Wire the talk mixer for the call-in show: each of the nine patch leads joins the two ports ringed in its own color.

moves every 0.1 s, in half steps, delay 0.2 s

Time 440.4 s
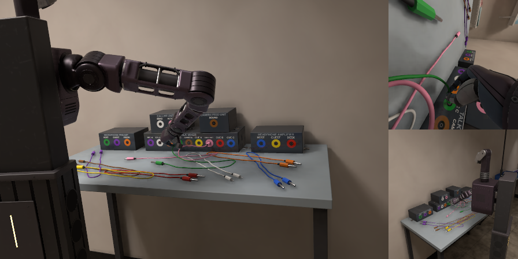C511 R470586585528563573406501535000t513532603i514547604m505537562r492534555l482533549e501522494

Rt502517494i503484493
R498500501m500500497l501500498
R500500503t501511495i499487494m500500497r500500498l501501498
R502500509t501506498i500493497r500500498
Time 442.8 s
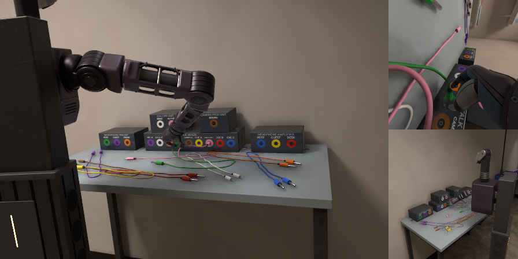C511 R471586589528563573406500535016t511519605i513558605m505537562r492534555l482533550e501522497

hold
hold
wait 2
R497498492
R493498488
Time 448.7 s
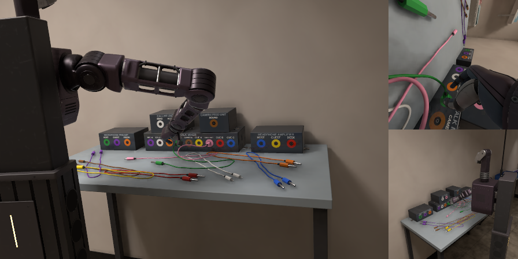C511 R472581584530563571408500539015t512520604i513559605m506537562r492534556l482533550e502519491

R566494475500536500500
R572496476500538500500
R576498475500540500500
R578500474500542500500
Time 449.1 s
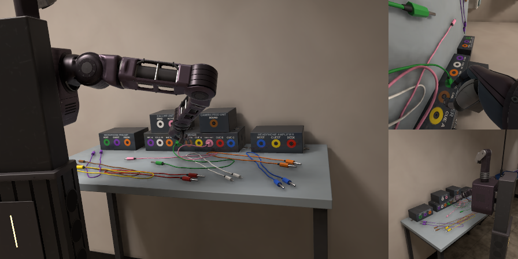C511 R485579578546563562419500559015t512520604i513559605m506537562r492534556l482533550e502516484

R578500474502542499500
R575500474500540497500
R578498474499540498500
R578498474500542500500
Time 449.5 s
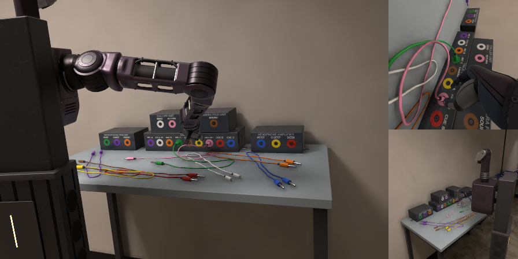C511 R502579572562563547440500580015t512520604i513559605m506537562r492534556l482533550e501516478

R576498475500542500500
R576500475500542500500
R576500475499540498500
R577500472499540498500e501500504
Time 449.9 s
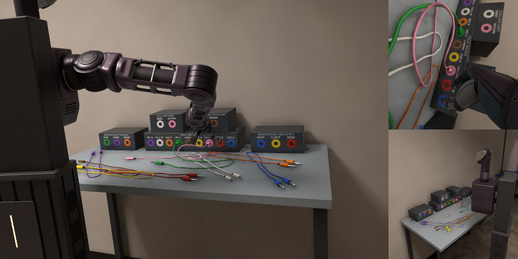C511 R521579566573563524469500595015t512520604i513559605m506537562r492534556l482533550e501518475

R571498464500540500500e499500496
R564498455500542500500e497506490
R556498445499542498500e494512482
R556498441500540497500
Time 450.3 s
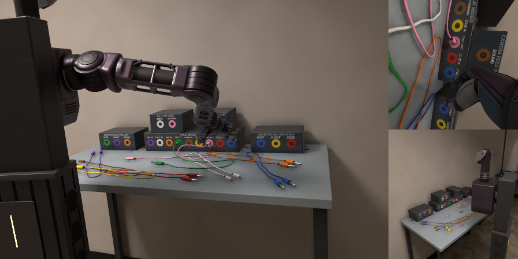C511 R534579558577564505493500600015t512520604i513559605m506537562r492534556l482533550e500518474

R555498436502540499500
R553498438500540500500
R553498438499542498500
R553500438499542498500
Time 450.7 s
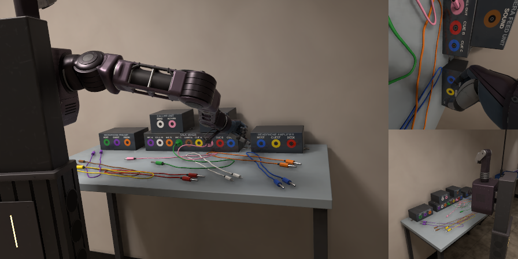C511 R547579543575564480525500597015t512520604i513559605m506537562r492534556l482533550e498522469

R553500438500540500500
R553500438500540500500
R552504439499540498500
R548506444499538498500
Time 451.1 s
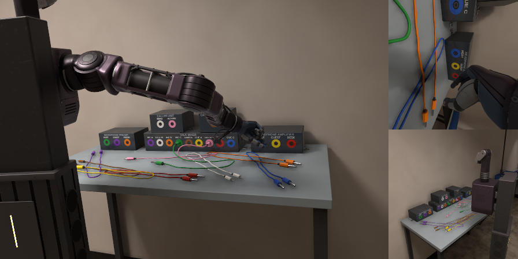C511 R557580531567564462549500587015t512520604i513559605m506537562r492534556l482533550e497524468

R538506457500528500500
R526504471500518500500
R511502484499510498500
R502500496499504498500
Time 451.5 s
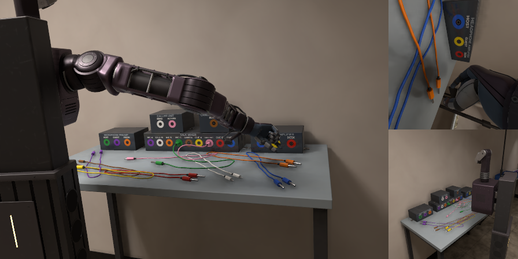C511 R565581521558564449566500575015t512520604i513559605m506537562r492534556l482533550e498525470

R498498501
hold
hold
R499508498
R501520494
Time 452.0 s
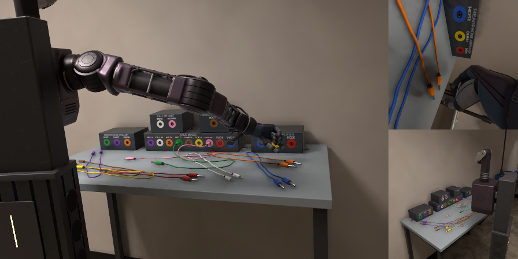C511 R565581520557563448567500574015t512520604i513559605m506537562r492534556l482533550e498525470

R506536491e500512513
R507546490e498516514
R504544492
R499536496
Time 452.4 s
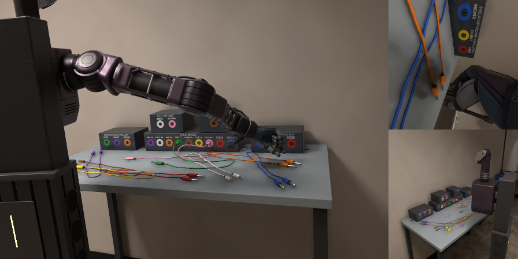C511 R566587519557563448567500574015t512520604i513559605m506537562r492534556l482533550e497527472

R499522498500500500500
R499514498
hold
hold
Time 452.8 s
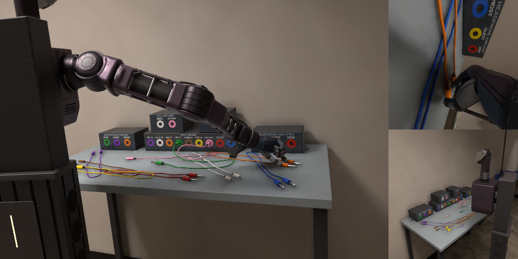C511 R567593518557563448567500574015t512520604i513559605m506537562r492534556l482533550e496531473

hold
Rt501510500i501489500
Rt501505499i501495499r500500499
Rt500503500i500496500
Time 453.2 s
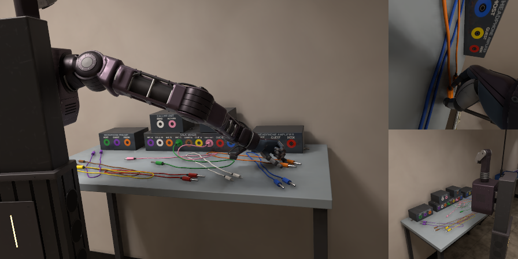C511 R567594518557563448567500574012t512522604i513557606m506537562r492534556l482533550e496532473

Rt500503500i500496500
Rt500502501i500497501
Rt500503500i501496500
Rt500506498i501492497
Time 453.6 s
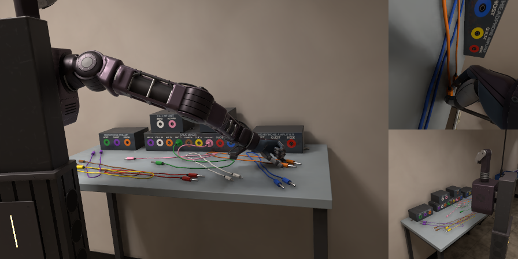C511 R567594518557563448567500574005t513526605i513551606m506537562r492534555l482533550e496531473

Rt501515494i502484493m500500498r500500498l500500498
Rt502523490i504478489m500500497
Ri504479490r500500498
R498496501t503523491m500500497r500500498l501500498
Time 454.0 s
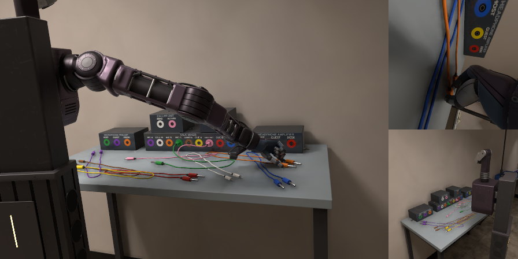C511 R567594518557563448567500574003t513527604i513549605m506537560r492534554l482533549e496531473

R498492501t503522491i504479490r500500498
R497480500m500500497r500500498l501500498
R497466500
R497460500m500500498r500500498l500500498
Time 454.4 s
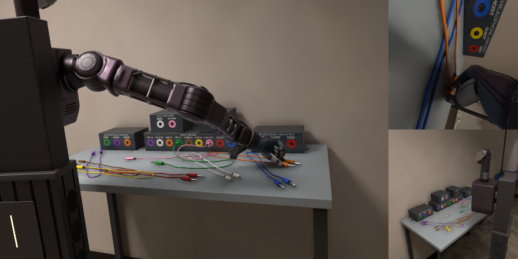C511 R567592518557563448567500574003t512528604i514549605m506537557r492534551l483533547e497530473

R498464501m500500498r500500498
R498476501
Rm500500498r500501498l500501499
hold
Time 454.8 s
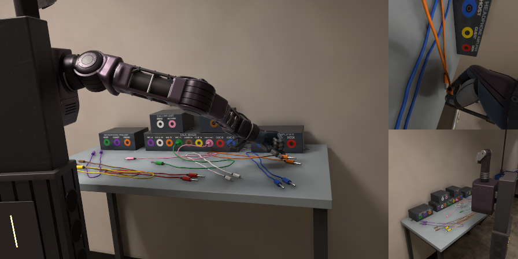C511 R567586518557563448567500574003t512528604i514549605m506537555r492534549l482533545e498526471

R497498500
hold
Rt504522491m500501499r499501499l500501499
hold
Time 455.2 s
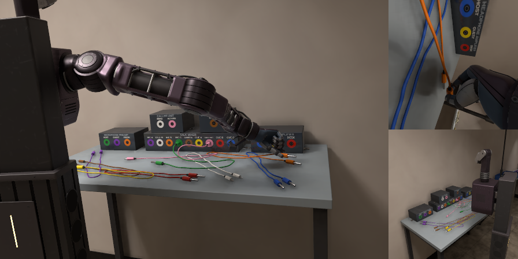C511 R567585518557563448567500574003t512528604i514549605m506537553r492535548l482534544e498526471

R497498502
R490492510500494500500
R480484520500488500500
R464476535500478500500
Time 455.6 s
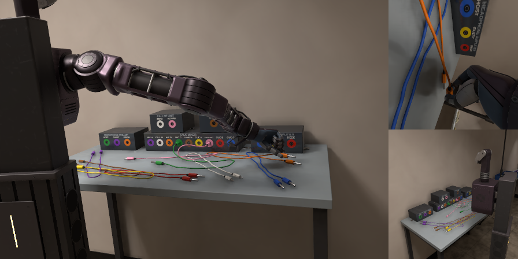C511 R567585519558563448566500575003t513528604i514549605m506538552r491535547l482535543e498525470

R450470550500470500500
R440476560500464500500e492504479
R436484565500460500500
R432494566500460500500
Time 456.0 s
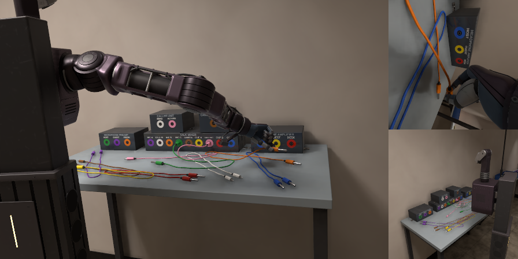C511 R558580528567563461551500586003t513528604i514549605m506538552r491535547l482535543e497525467

R432498569500460500500
R432500569500460500500
R433498568500460500500
R432498566500460500500
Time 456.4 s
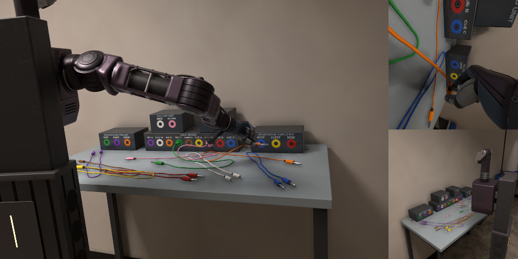C511 R545579543575563481524500597003t513528604i514549605m506538552r491535547l482535543e497525467

R432498566500460500500e512482526
R431500564501460502500
R427500560501460502500
R421500552501460502500
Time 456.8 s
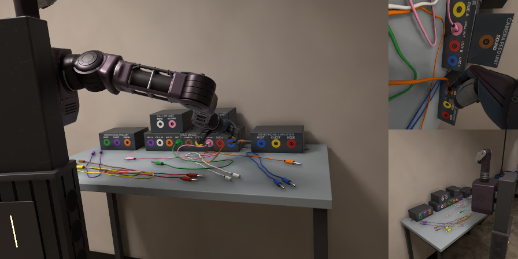C511 R531579557578563503496500600003t513528604i514549605m506538552r491535547l482535543e499522472

R416500541498460501500
R412498533498460501500e505488514
R410498530500460500500e505488514
R409500529500458500500e504492519
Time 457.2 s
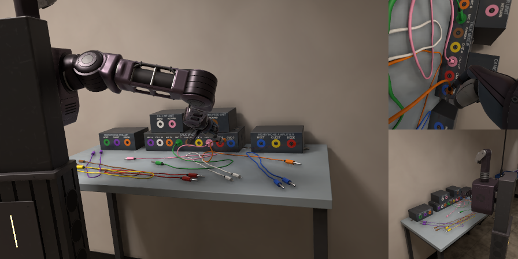C511 R514579567573563524468501595003t513528604i514549605m506538552r491535547l482535543e500520476

R409500529500458500500e504494522
R410500530501460502500
R410500530501460502500
R410500530498460501500
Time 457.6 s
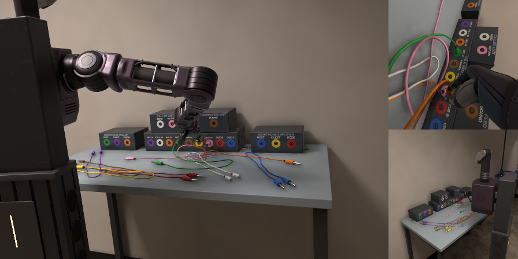C511 R496579573564563544443500582003t513528604i514549605m506538552r491535547l482535543e501519480

R410500530498460501500
R408500531500460500500
R410502530501460502500
R414508529501460502500
